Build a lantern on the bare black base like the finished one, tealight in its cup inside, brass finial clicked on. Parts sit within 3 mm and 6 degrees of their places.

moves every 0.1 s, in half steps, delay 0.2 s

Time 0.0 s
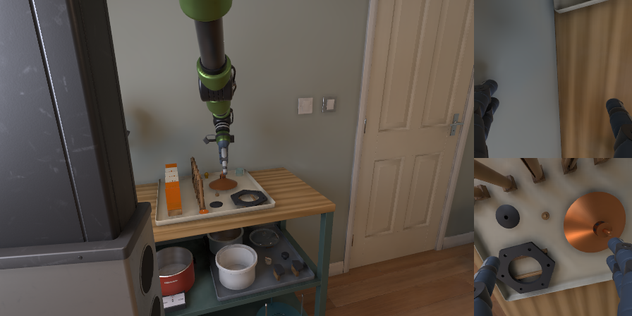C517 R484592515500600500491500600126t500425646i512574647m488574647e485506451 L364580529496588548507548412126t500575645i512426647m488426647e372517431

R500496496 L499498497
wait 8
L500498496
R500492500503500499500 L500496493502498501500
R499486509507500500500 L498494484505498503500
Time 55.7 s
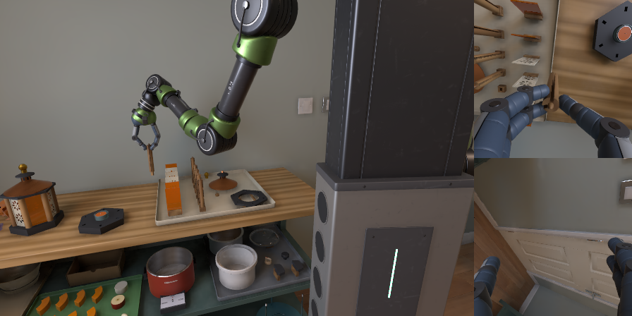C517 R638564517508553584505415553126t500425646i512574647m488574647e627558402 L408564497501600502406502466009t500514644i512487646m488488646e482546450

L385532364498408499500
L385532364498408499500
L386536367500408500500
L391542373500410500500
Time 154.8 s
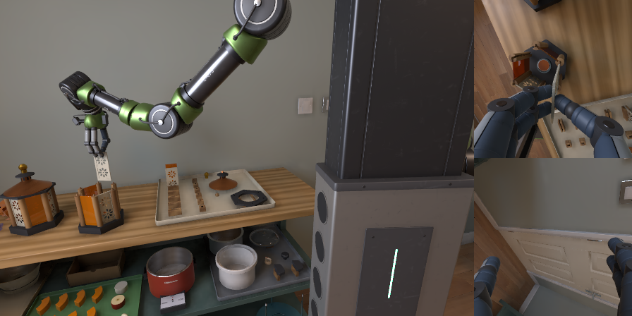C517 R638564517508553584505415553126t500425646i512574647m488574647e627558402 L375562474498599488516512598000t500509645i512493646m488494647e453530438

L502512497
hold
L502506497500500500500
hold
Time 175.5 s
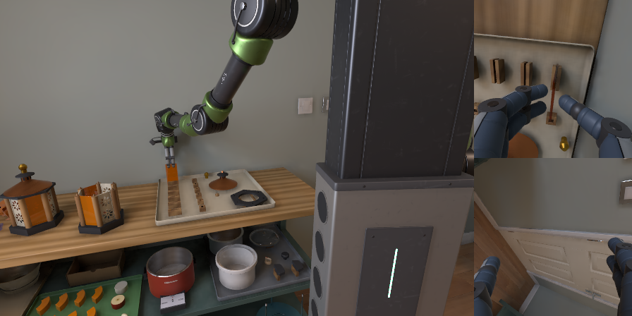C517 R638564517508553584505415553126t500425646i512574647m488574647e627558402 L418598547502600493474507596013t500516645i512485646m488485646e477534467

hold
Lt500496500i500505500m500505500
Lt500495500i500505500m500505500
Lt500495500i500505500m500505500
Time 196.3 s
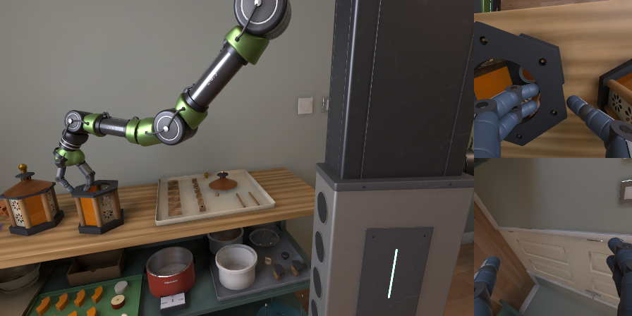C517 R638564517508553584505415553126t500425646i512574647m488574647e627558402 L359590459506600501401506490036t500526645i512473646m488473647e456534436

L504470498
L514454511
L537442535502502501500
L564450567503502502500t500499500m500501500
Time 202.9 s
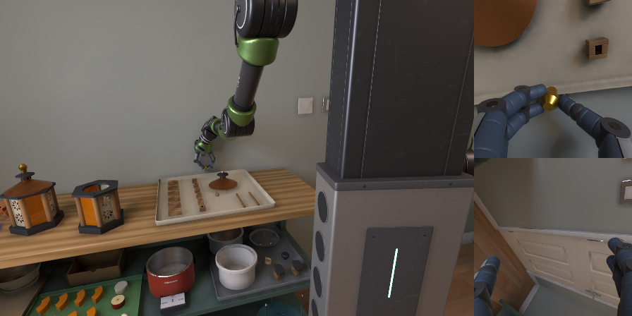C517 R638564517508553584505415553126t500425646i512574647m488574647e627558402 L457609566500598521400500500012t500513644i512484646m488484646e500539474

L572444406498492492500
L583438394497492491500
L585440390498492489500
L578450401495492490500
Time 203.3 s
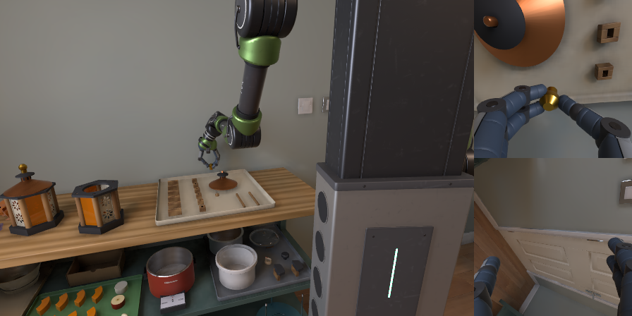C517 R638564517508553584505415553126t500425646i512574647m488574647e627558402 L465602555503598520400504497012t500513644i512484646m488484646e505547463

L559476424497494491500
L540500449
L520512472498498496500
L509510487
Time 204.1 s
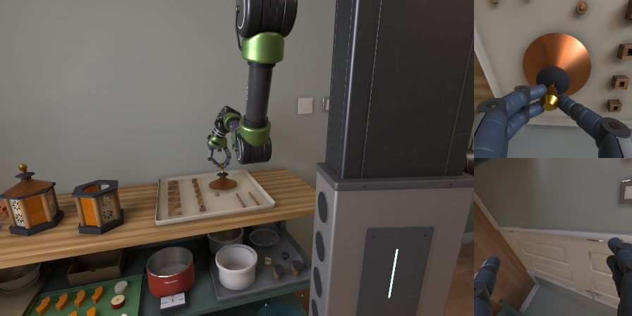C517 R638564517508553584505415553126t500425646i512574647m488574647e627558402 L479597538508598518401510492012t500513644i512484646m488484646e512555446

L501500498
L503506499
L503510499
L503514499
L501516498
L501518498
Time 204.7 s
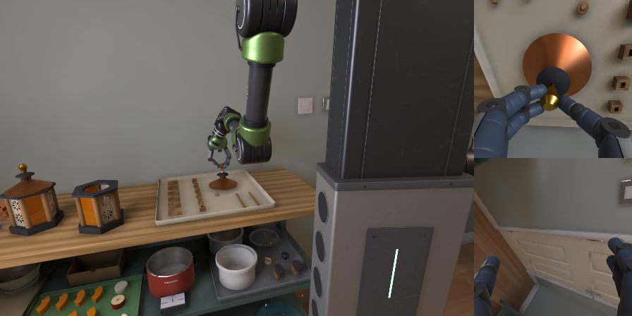C517 R638564517508553584505415553126t500425646i512574647m488574647e627558402 L479598538508598518401510492012t500513644i512484646m488484646e512555446

L501516498
L499516497
L499518497
L499524497
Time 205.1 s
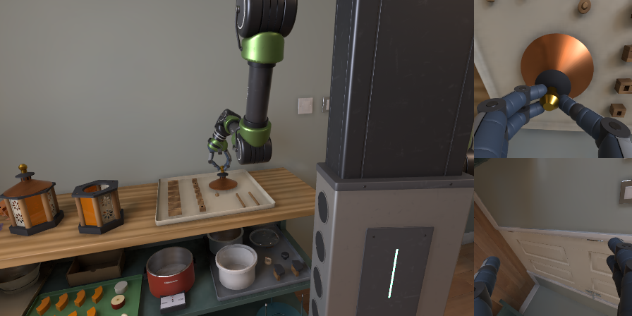C517 R638564517508553584505415553126t500425646i512574647m488574647e627558402 L479601538508598518401510492012t500513644i512484646m488484646e512555446

L499528497
L499532497t500468480i500528486m500528486
L499532497
L501532498
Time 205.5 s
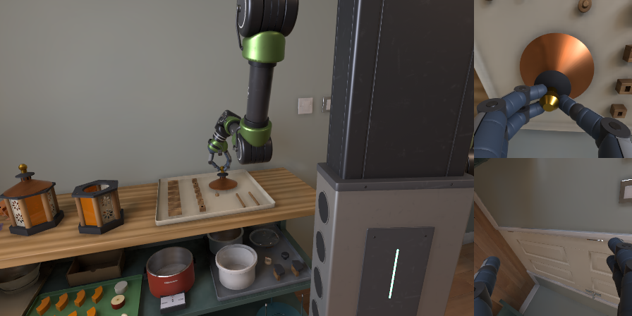C517 R639564516508553584506415553126t500425646i512574647m488574647e627558402 L479602538508598519401510492012t500513644i512484646m488484646e512555446

L501530498
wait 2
L502520497
L502512497
L501504498
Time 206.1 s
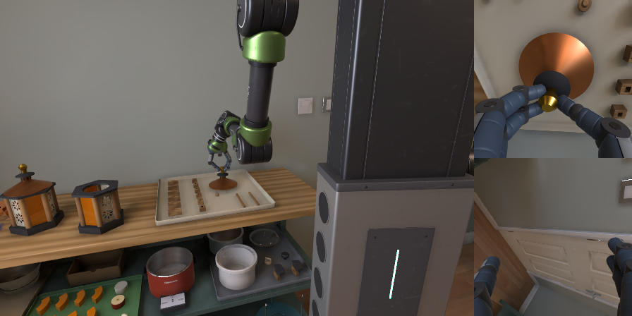C517 R639564516508553584506415553126t500425646i512574647m488574647e627558402 L479602538508598519401510492012t500512642i512483645m488483646e512555446

L501496498
L502488497
L502482497
L501470498
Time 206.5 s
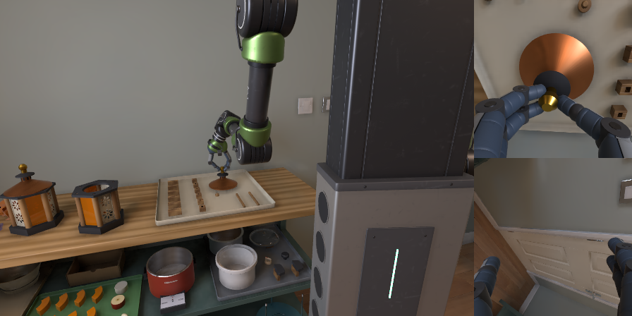C517 R639564517508553584505415553126t500425646i512574647m488574647e627558402 L479602538508598518401510492012t500512643i512483646m488483646e512555446

L501460498
L501456498
L501458498
L499468497
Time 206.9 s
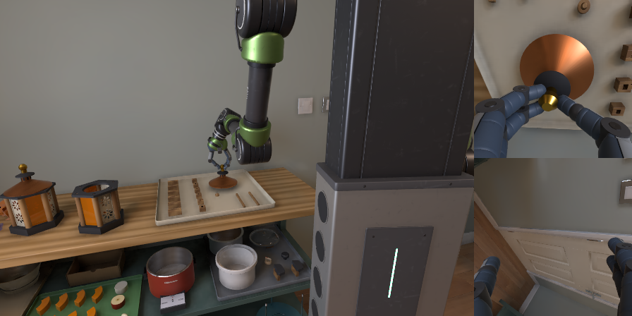C517 R638564517508553584505415553126t500425646i512574647m488574647e627558402 L479599538508598518401510492012t500512643i512483646m488483646e512555446

hold
hold
hold
hold
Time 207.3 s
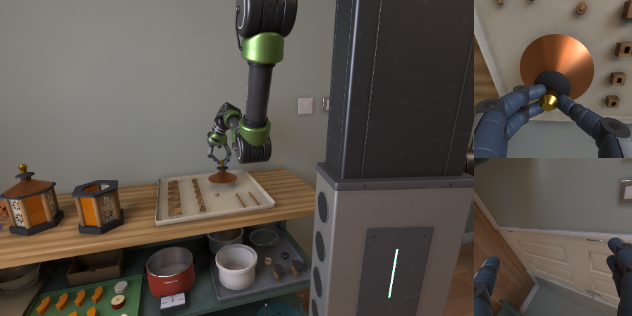C517 R638564517508553584505415553126t500425646i512574647m488574647e627558402 L479594538508598518401510492012t500512643i512483646m488483646e512555447

L500476496
L495452492
L480418483
L461396468
L430390446
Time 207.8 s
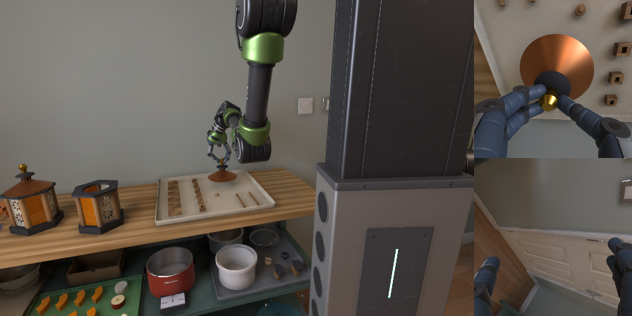C517 R638564517508553584505415553126t500425646i512574647m488574647e627558402 L479591538508598518401510492012t500512643i512483646m488483646e511555447

L403400426
L380422409
L367444400
L361464394
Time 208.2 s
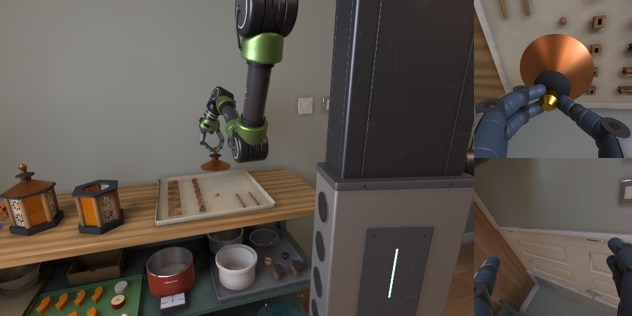C517 R639564517508553584505415553126t500425646i512574647m488574647e627558402 L470575531508598518401510492012t500512643i512483646m488483646e508554448

L360474393
L358480392
L359482390498500499500
L359482390
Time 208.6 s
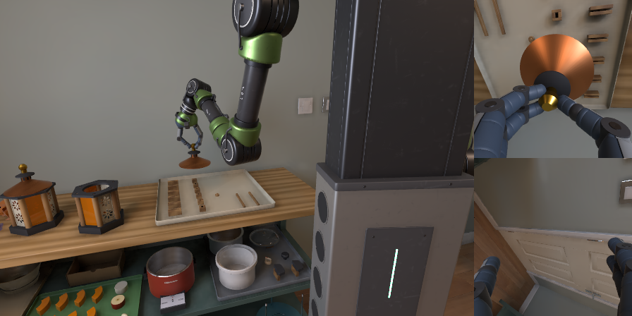C517 R638564517508553584505415553126t500425646i512574647m488574647e627558402 L448568516509598518401510492012t500512643i512483646m488483646e501554444

L359482390
L359482390
L358482392
L361482391
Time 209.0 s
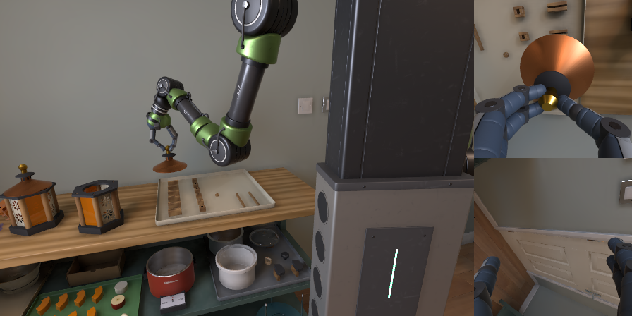C517 R638564517508553584505415553126t500425646i512574647m488574647e627558402 L425566499510598518401512492012t500512643i512483646m488483646e493553441

L361482391
L361484391
L361486391
L366490397
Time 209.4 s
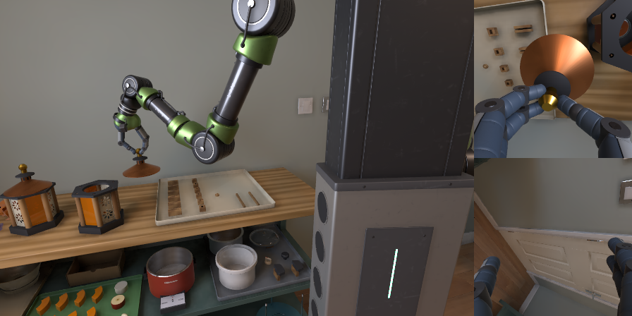C517 R638564517508553584505415553126t500425646i512574647m488574647e627558402 L402563482510598518401512492012t500512643i512483646m488483646e480549438

L381496407
L411506428499498502500
L440514449
L470512473
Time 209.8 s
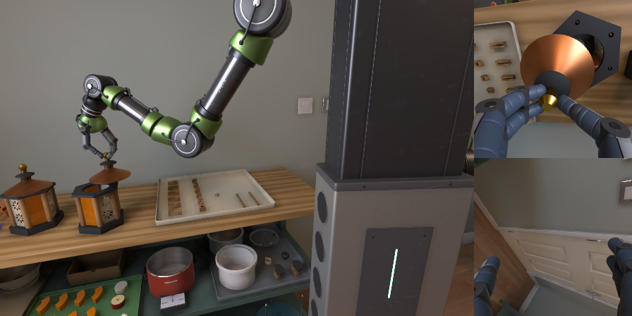C517 R638564517508553584505415553126t500425646i512574647m488574647e627558402 L380562466510598517401512492012t500512643i512483646m488483646e467542434

L487506487
hold
hold
hold
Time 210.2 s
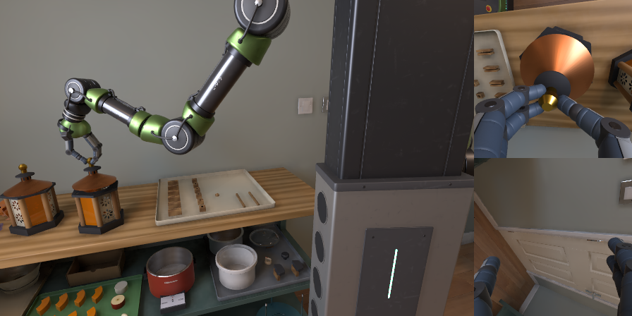C517 R638564517508553584505415553126t500425646i512574647m488574647e627558402 L372565460510598517401511491012t500512643i512483646m488483646e462540432

hold
hold
L504496498
L506496499
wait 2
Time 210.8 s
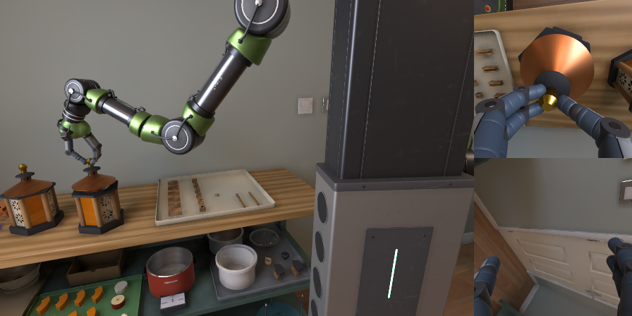C517 R638564517508553584505415553126t500425646i512574647m488574647e627558402 L372565460509598517401511491012t500512643i512483646m488483646e462540432

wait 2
L502500497
L502506497
L505510496
L504514498t500477488i500523491m500522491
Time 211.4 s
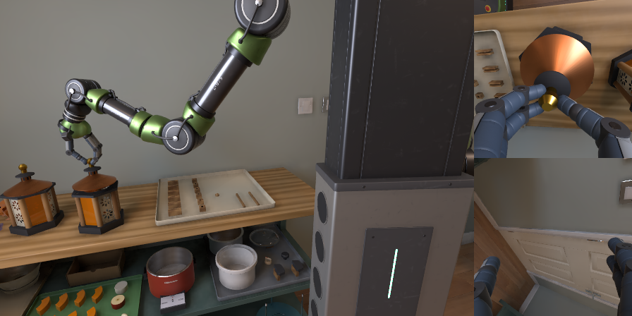C517 R638564517508553584505415553126t500425646i512574647m488574647e627558402 L372565460509598517401511491012t500512643i512483646m488483646e463540432

L504514498t500492497i500508498m500508498
L501514498t500501500i500499500m500499500
Lt500502500i500498500m500498500
Lt500502499i500497499m500497499
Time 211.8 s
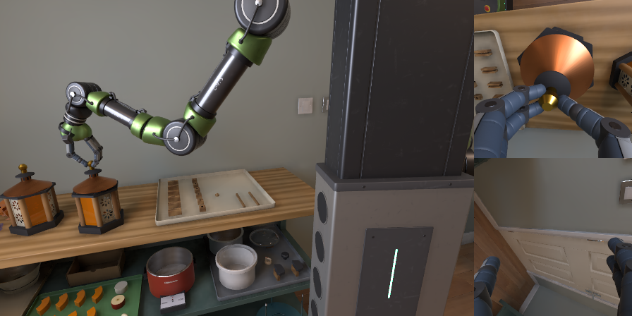C517 R638564517508553584505415553126t500425646i512574647m488574647e627558402 L372567460509598517401511491013t500513643i512483646m488483647e463540432

L502500497t500503499i500496499m500497499
Lt500509501i500494500m500494500
Lt500509502i500494500
Lt500507502i500497501m500497500
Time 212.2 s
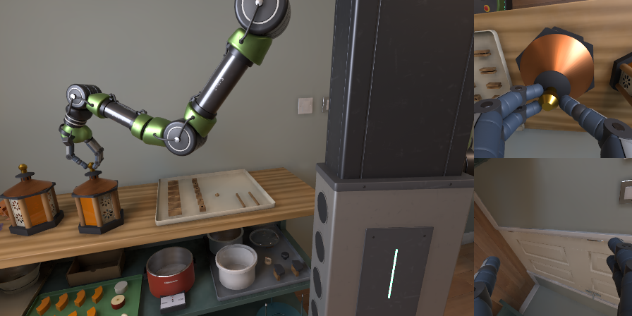C517 R638564517508553584505415553126t500425646i512574647m488574647e627558402 L372569460509598517401511491020t500516643i512479646m488479646e464541432

L503490499t500510502i500493501m500493500
L503474499t500517501i500486500m500485500
L503452499t500518500i500484500m500483500
L502434497m500488500
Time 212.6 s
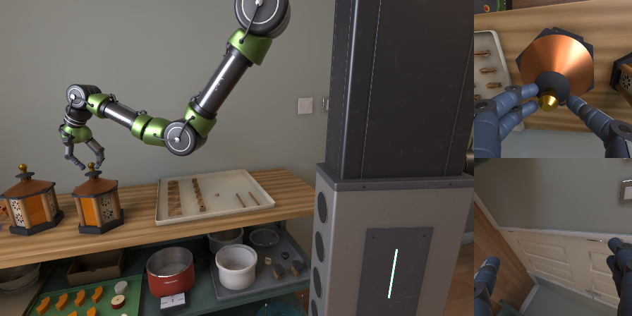C517 R638564517508553584505415553126t500425646i512574647m488574647e627558402 L372569460509598517401511491036t500526645i512473647m488474647e464541432

L505422496t500506500
L513418494
L528426490t500507500i500493500m500493500
L547440485t500515500i500485500m500485500
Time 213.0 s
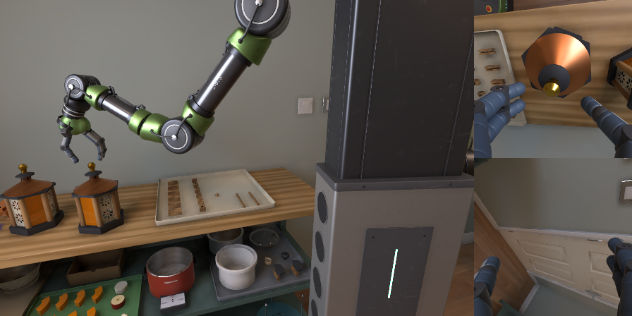C517 R638564517508553584505415553126t500425646i512574647m488574647e627558402 L372560460509598517401511491068t500543645i512458647m488458647e461539432

L565458480t500522500i500478500m500478500
L576476478t500522500i500478500m500479500
L582488476t500516500i500483500m500483500
L584494476t500509499i500490499m500490499
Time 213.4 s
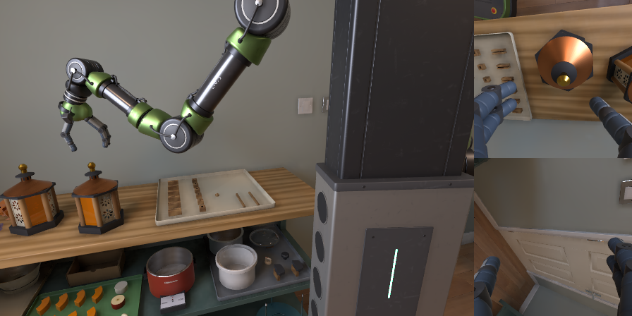C517 R638564517508553584505415553126t500425646i512574647m488574647e627558402 L378550458509598517401510491097t500558646i512444647m488444647e462539432

L584496476t500504500
L584498476
L579498477
L569498478
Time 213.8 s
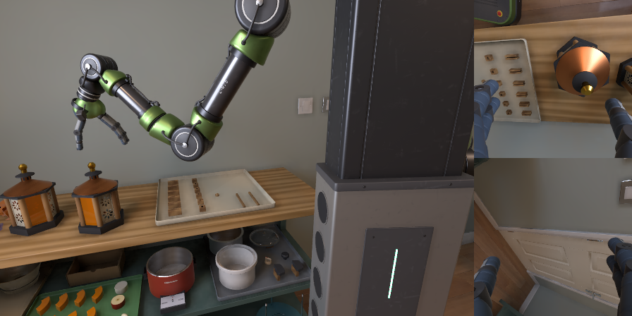C517 R638564517508553584505415553126t500425646i512574647m488574647e627558402 L391549455509598517401510491126t500574645i512427647m488427647e470545430

L551498483
L531498489
hold
hold
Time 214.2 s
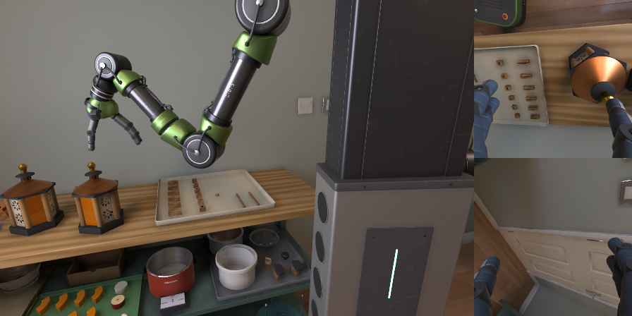C517 R638564517508553584505415553126t500425646i512574647m488574647e627558402 L402549452509598517401510491126t500575646i512426646m488426646e477549428

hold
hold
hold
hold
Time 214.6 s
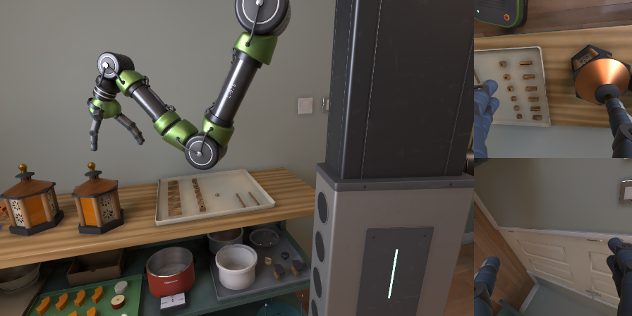C517 R638564517508553584505415553126t500425646i512574647m488574647e627558402 L404549451509598517401511491126t500575646i512426646m488426646e478550428

hold
hold
hold
hold
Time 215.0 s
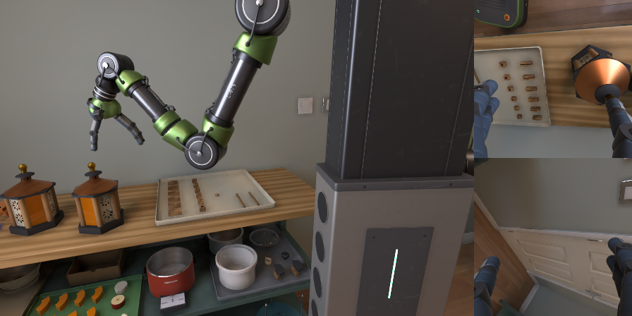C517 R638564517508553584505415553126t500425646i512574647m488574647e627558402 L404549451509598517401511491126t500575646i512426646m488426646e478550428

hold
hold
hold
hold
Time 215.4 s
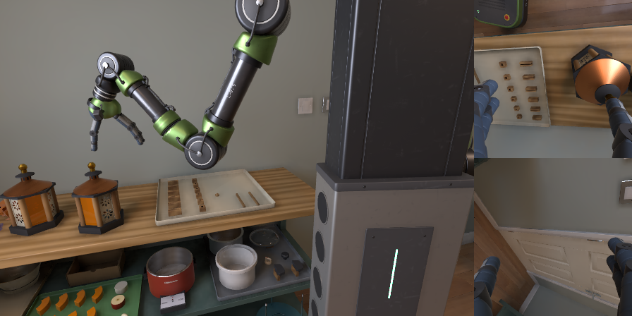C517 R638564517508553584505415553126t500425646i512574647m488574647e627558402 L404549451509598517401511491126t500575646i512426646m488426646e478550428

done
